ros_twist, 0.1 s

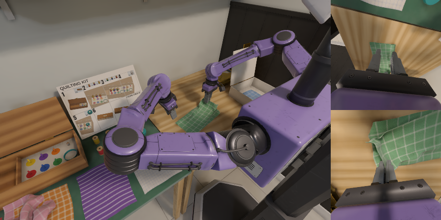R 490 -106 64, -1 4 -100, -18 98 4, 7. L 422 212 159, 2 -31 -95, 100 5 0, 30. Base. Camera -65 541 717, 64 -38 -67, -53 -85 -2

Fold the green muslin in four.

right_twist: {linear: {x: -0.020, y: -0.029, z: -0.064}, angular: {x: 0.04, y: -0.01, z: -0.01}}
right_gripper: {position: 0.006}
left_twist: {linear: {x: 0.000, y: 0.000, z: 0.000}, angular: {x: 0.00, y: 0.00, z: 0.00}}
left_gripper: {position: 0.030}
cmd_vel: {linear: {x: 0.000, y: 0.000}, angular: {z: 0.00}}
